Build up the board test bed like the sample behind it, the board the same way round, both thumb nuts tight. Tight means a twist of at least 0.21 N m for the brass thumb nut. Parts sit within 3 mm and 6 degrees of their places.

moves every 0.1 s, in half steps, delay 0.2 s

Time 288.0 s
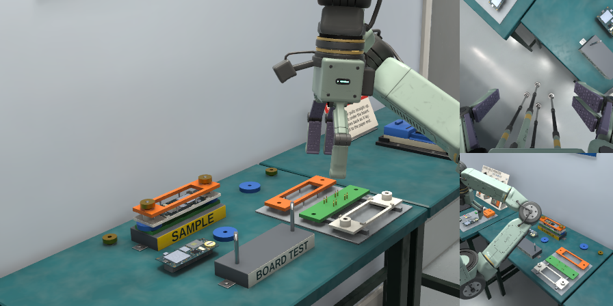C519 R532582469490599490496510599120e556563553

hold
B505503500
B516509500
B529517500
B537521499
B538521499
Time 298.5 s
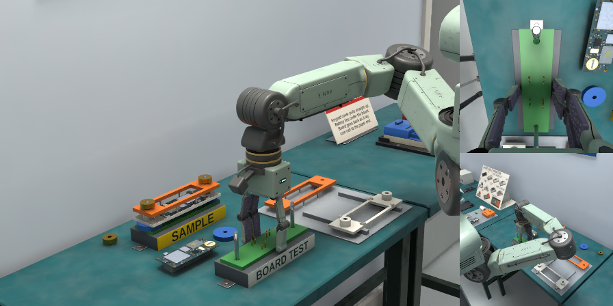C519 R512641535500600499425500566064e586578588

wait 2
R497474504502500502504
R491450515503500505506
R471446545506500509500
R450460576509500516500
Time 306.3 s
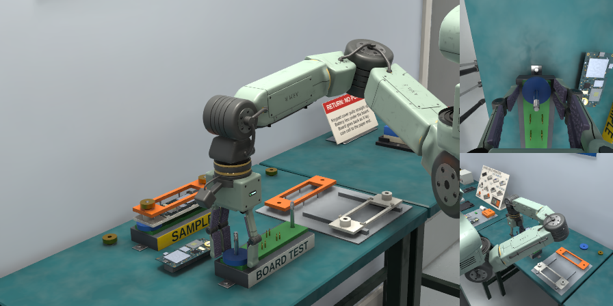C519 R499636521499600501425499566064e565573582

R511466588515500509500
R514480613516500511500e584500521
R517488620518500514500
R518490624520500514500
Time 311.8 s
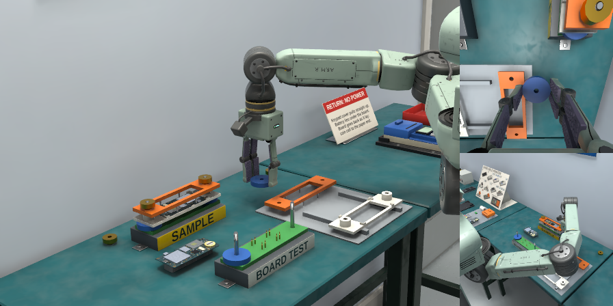C519 R515633593499600501425499566048e606579588

R531466388
R530466390
R527466393
R526472401
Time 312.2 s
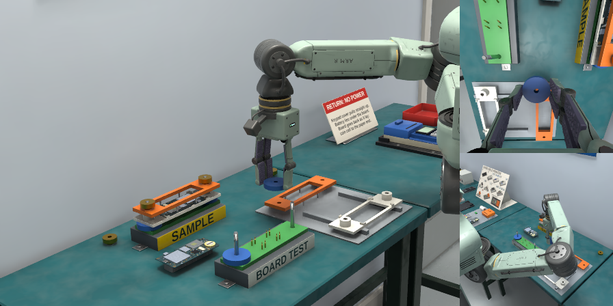C519 R522625567500600501425499566048e610573586

R518494432
R510516461
R503516484
hold
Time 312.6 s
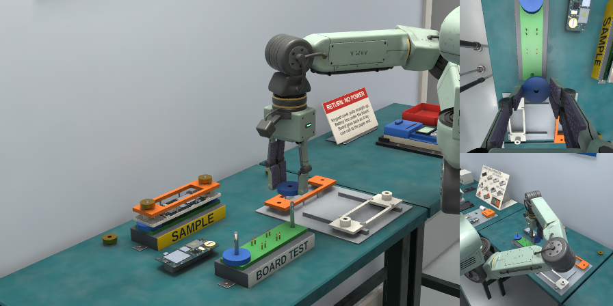C519 R526622552500600501425499566048e610570584

R500500500
hold
R500502500
R500506500
R500510500
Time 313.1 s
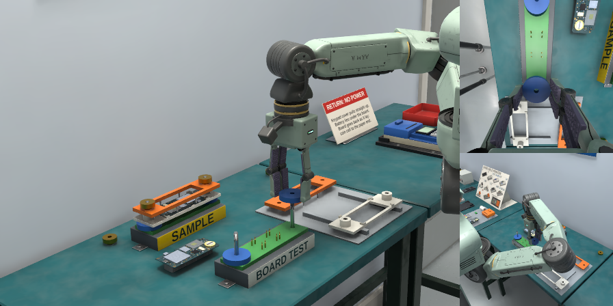C519 R526624551500600500425500566048e610570585

R500510500
R500508500
R500508500
R500508500
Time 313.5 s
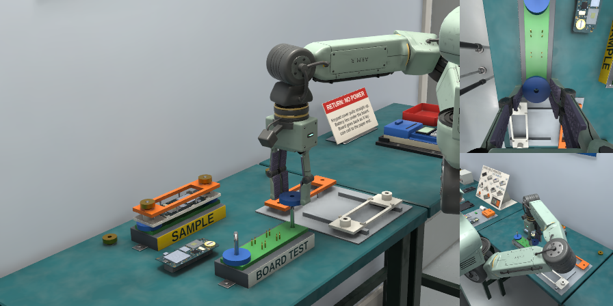C519 R526626551500600500425500566048e610571585

hold
hold
hold
R500522500
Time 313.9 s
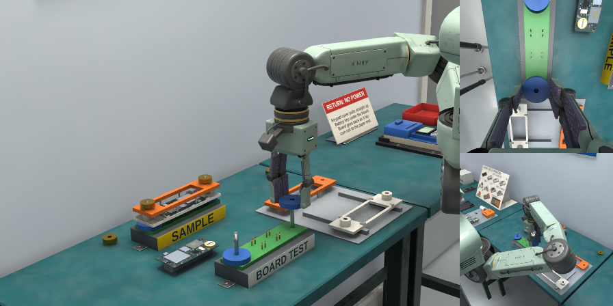C519 R526627551500600500425500566048e610571585

R500544500
R500552500
R500546500
R500532500
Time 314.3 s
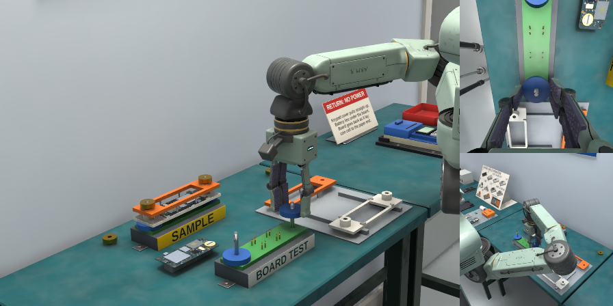C519 R526636551500600500425500566048e609574586

R500518500500500500514
R500508500
hold
hold
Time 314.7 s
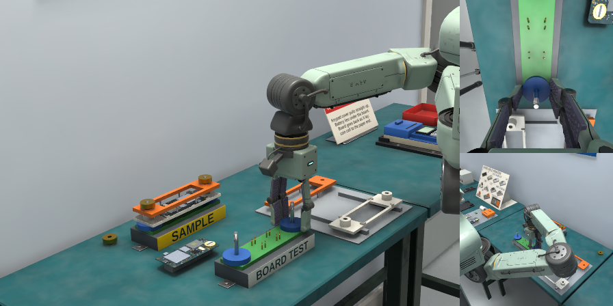C519 R526639551500600500425500566058e609576587

R500500500
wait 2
R505474503502500500508
R515450509502500500512
R548448526504500501500
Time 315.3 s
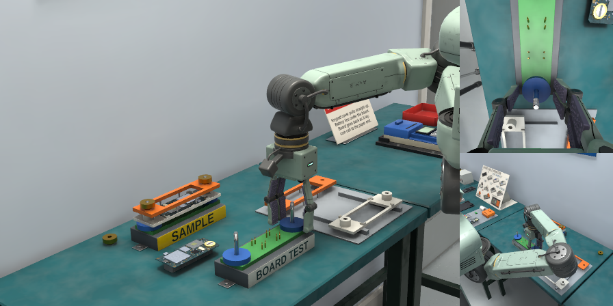C519 R526639551500600500425500566062e609576587

R581462545504500503511
R602472559505500503500
R608478562506500501500
R613480565508500502500
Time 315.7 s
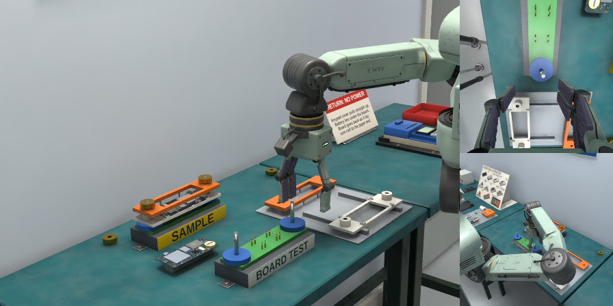C519 R538629558498600503425497566077e629576581

R610486563506500501504
R588518552498500498500e587524442
R559550540493500495500e556508456
R528560524491500492500e524508484
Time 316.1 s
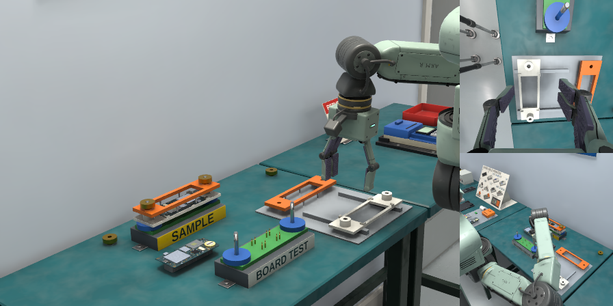C519 R561626571496600507425493566081e654583568

R510552510493500495500
R500530502495500497500
hold
R500500500
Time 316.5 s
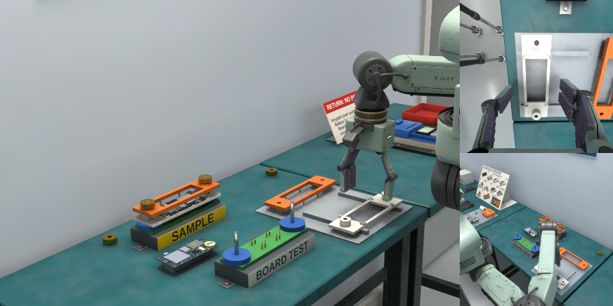C519 R566637575500600500425500566081e656586567

hold
hold
hold
R498514500
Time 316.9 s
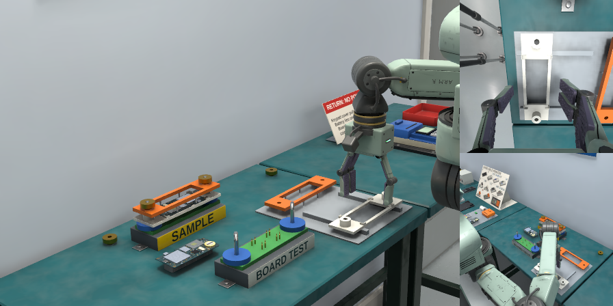C519 R567637575500600500425500566081e656586567

R498526502
R500532500
R500528500
R500520500
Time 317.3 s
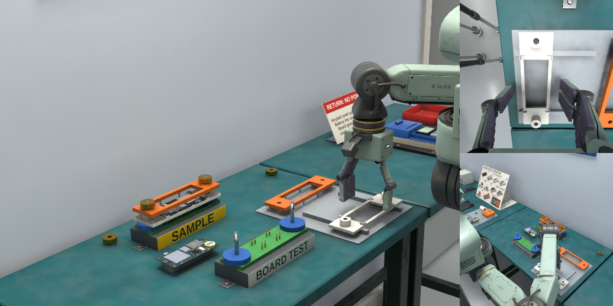C519 R566643575500600500425500566081e656588567

R500512500
hold
hold
R500500500500500500470
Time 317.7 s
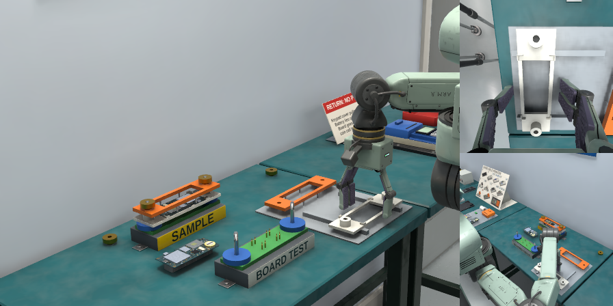C519 R566645575500600500425500566081e656590567

hold
hold
hold
hold
hold
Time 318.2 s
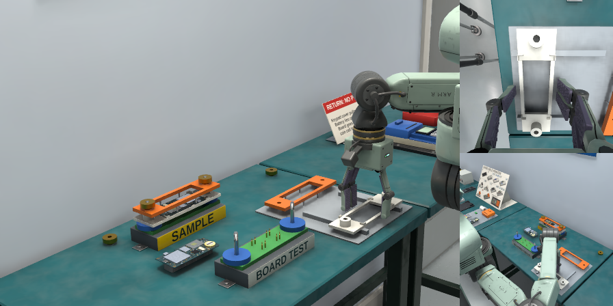C519 R566645575500600500425500566065e656590567

hold
hold
hold
hold
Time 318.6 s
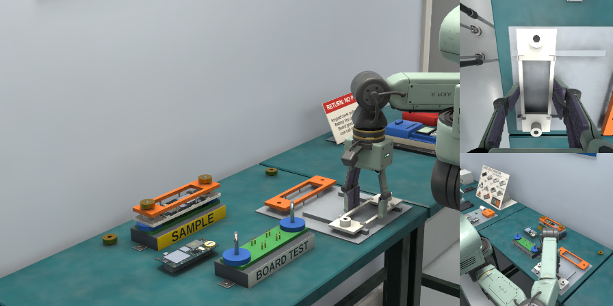C519 R566645575500600500425500566058e656590567

R500476500
R496448497
R486420489
R472408478
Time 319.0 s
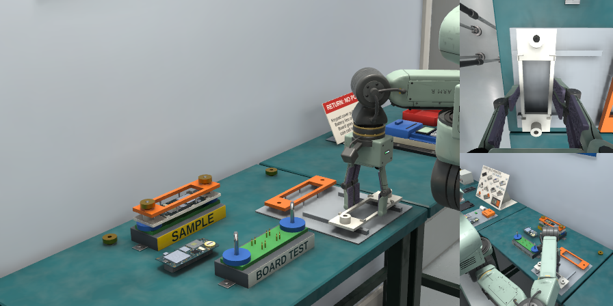C519 R566640575500600500425500566058e656587567

R446416463
R427438447500500500500
R413464436
R404482428
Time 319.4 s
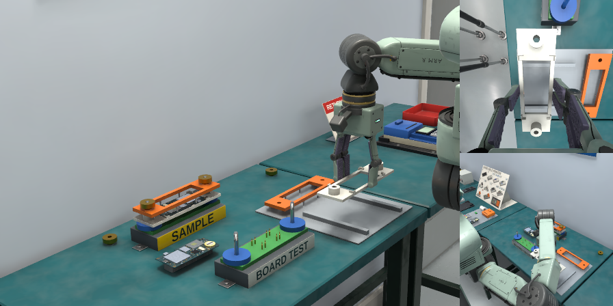C519 R553622566500600501425500566058e645575572

R404496428e385474544
R404498428e377490543
R402498427e365508542
R402498427e364504530
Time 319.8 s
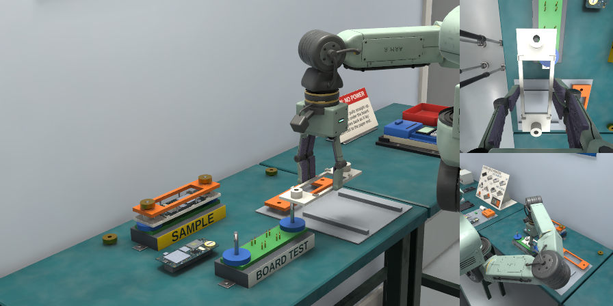C519 R536620553500600500425500566058e621568581

R409500433e370510519
R418502439e380516511
R443516458
R470528478
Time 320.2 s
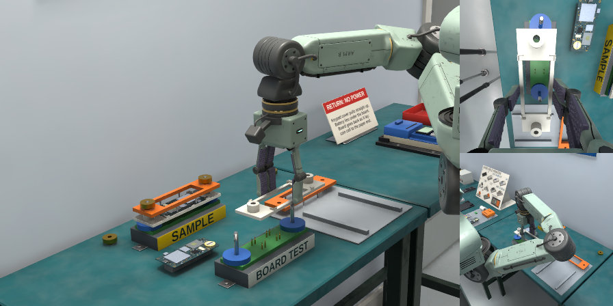C519 R516620538501600500425500566058e592569586

R491520494
hold
hold
R500500500
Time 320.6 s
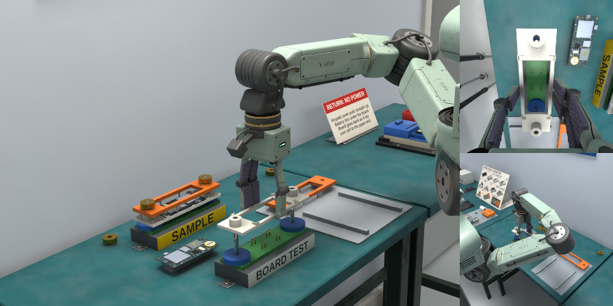C519 R512624536500600500425500566058e587571586

R500502500
R500506500
R500510500
R500510500
R500508500
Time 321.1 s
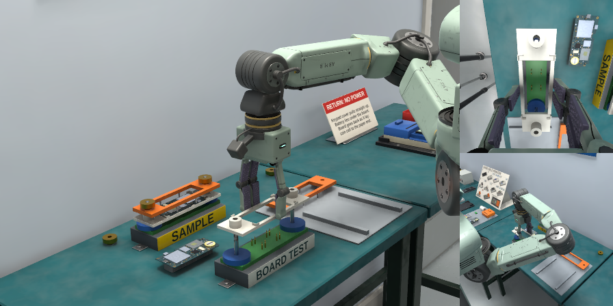C519 R512625536500600500425500566058e587571586

R500508500
R500508500
hold
hold
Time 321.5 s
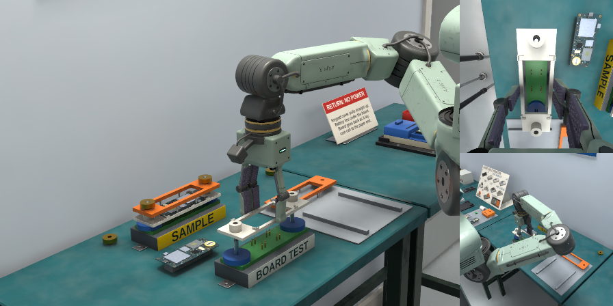C519 R512627536500600500425500566058e587572586

hold
R500518500
R500534500
R500540500
R500534500
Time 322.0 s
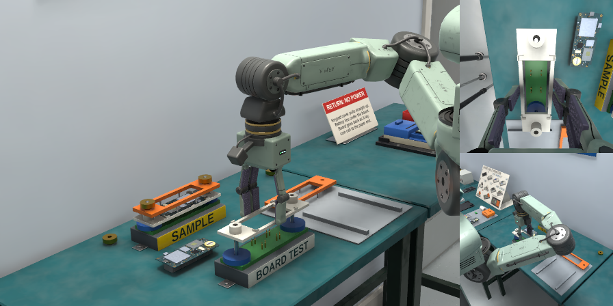C519 R512631536500600500425500566058e587574587

R500526500
R500516500500500500513
R500508500
hold
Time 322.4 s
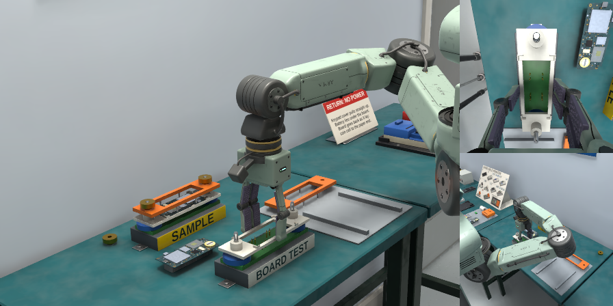C519 R512637536500600500425500566059e586576588

R500500500
hold
hold
hold
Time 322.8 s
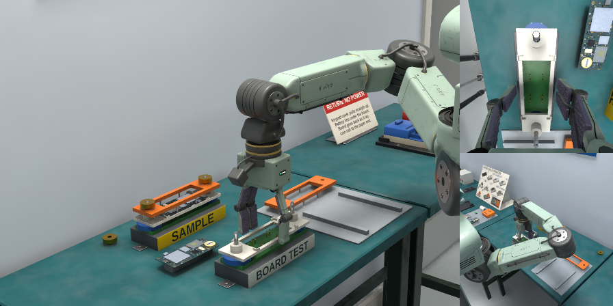C519 R512637536500600500425500566072e586576588

hold
R498478500500510502500
R494454501499526504503
R484444501501556504500e500464488
R473454501501582506500e487482491
R465466501498596508500e480500498
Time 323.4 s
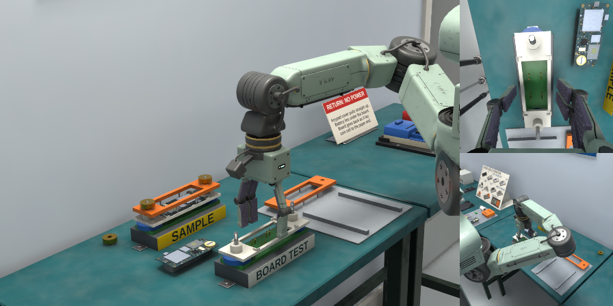C519 R511629536498600500440498580074e587571586

R465478501496602509500e480500498
R463488501496604511500e478502498
R461492500494604511500e478502498
R461494500491604513500e483496495
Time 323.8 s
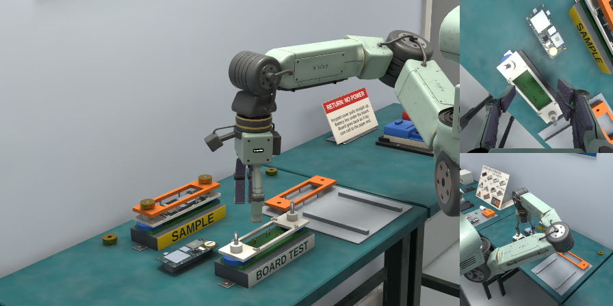C519 R503624536492600502510498600074e582571585

R463494501491604513500e480504498
R463496501489604512500e480500496
R461496500487602514500e478510500
R463496503485602513500e480508498
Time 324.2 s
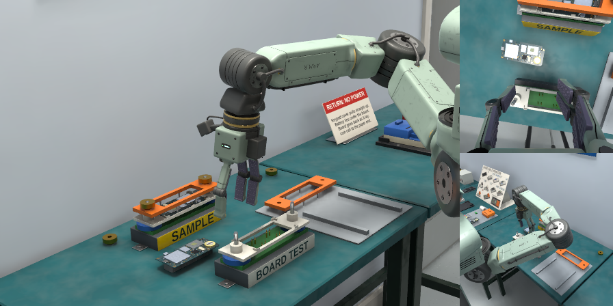C519 R496623536486599504570507572074e578571585

R461494500483604515500e485492493
R461496500483602515500e485486491
R461498500481602513500e476510497
R461510502480600508500e466514495
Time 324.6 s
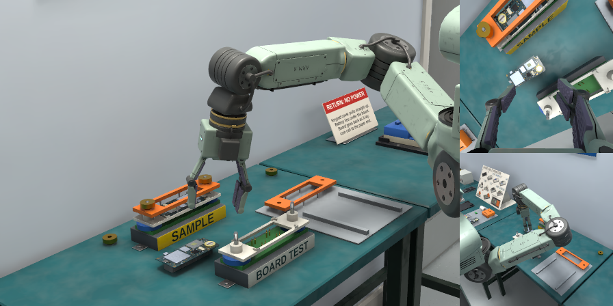C519 R487622536479598506598521494074e574570583

R458526504479594502500e461508490
R465546503484564487500
R475562505487532475500
R483564505489512473500
